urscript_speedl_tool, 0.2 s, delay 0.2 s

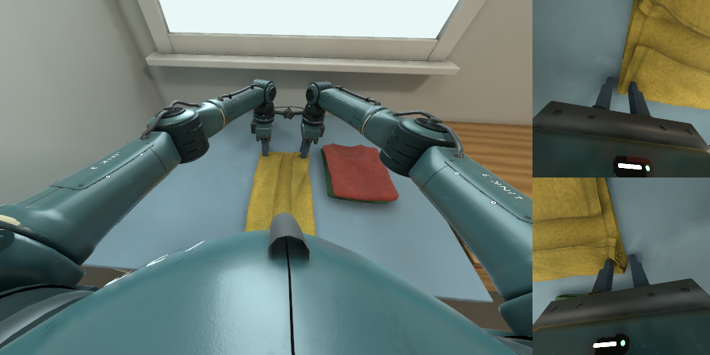R 138 460 481, -7 99 -13, 7 13 99, 29. L -2 461 492, 3 99 -13, -9 -13 -99, 27. Base. Head 5 52. Camera 476, 0 79 62, 100 0 0

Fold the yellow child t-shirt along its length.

speedl(in_tool([0.000, -0.009, -0.003, -0.01, 0.02, 0.00]), a=5) # right
rq_move(212) # right
speedl(in_tool([0.001, 0.011, 0.001, 0.00, 0.00, 0.01]), a=5) # left
rq_move(207) # left
set_base([0.000, 0.000, 0.00])
set_head([0.00, 0.00])
